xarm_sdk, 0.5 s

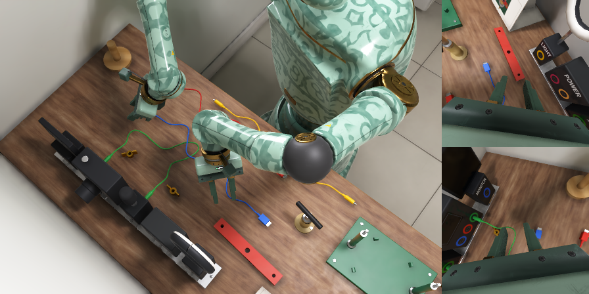R 581 -165 133, 47 -34 -82, -60 -80 -1, 34. L 497 182 131, 20 54 -82, 94 -35 0, 34. Base. Camera 644 490 1268, -17 -35 -92, -85 52 -4
right.set_servo_cartesian([580.8, -164.7, 133.2, -179.0, -35.1, -37.8])
right.set_gripper_position(265)
left.set_servo_cartesian([497.3, 182.1, 130.5, 180.0, -35.2, 69.6])
left.set_gripper_position(267)
base.move(0.0, 0.0, 0.0)

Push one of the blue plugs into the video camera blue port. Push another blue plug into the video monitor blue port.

right.set_servo_cartesian([548.1, -178.7, 98.3, -179.1, -34.5, -59.8])
left.set_servo_cartesian([449.4, 229.4, 100.4, 180.6, -35.7, 90.1])
base.move(-0.1, 0.0, 0.0)
